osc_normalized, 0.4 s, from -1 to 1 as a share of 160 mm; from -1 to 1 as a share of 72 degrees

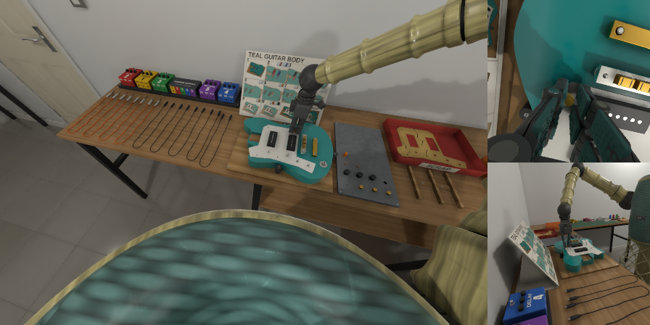R 719 -155 84, 0 0 -100, -98 17 0, 15. Base. Head 7 55. Camera 122 8 636, 57 7 -82, 12 -99 0

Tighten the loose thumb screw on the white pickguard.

[-0.001, -0.005, 0.050, 0.001, 0.000, 0.624, 0.74, 0.000, 0.000, 0.000, 0.000, 0.000]
